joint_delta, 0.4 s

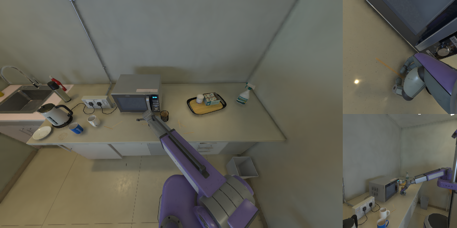R joints -39 73 163 -17 -52 39, 597 410 -2, -20 -4 -98, 97 13 -20, 2, tips 18 32 104, 19 62 103, 6 36 87, -9 31 78, -18 32 70. Torso joints 697. Base. Camera 31 179 879, 62 5 -78, 8 -100 0

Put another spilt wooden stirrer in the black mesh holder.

R499493504498507504502t500500500i499504503m500500500r500500500l501500501 B500500500
